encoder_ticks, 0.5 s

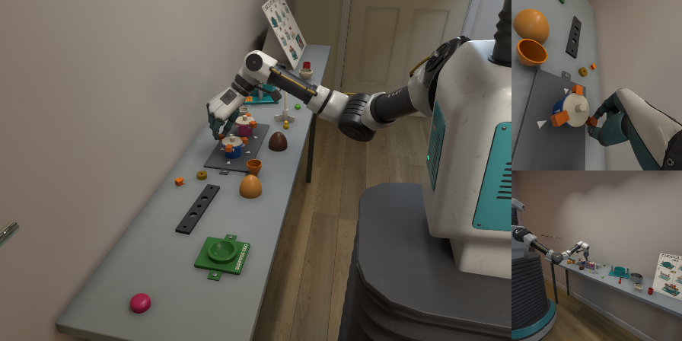R joints 34 42 85 66 -82 -65, 565 -435 856, 28 -15 -95, 51 86 1, 3, tips 16 35 124, 16 60 125, 7 45 63, -10 43 55, -22 42 51. Torso joints 279. Base. Camera 227 546 1403, 19 -82 -55, -97 -23 0
2434,2527,3011,2798,1118,1305,3,16,35,124,16,60,125,7,45,63,-10,43,55,-22,42,51,279,0,0,2048

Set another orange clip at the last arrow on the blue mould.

2398,2547,3053,2821,1135,1324,0,18,50,119,17,47,121,7,45,63,-10,43,56,-21,41,51,279,0,0,2048
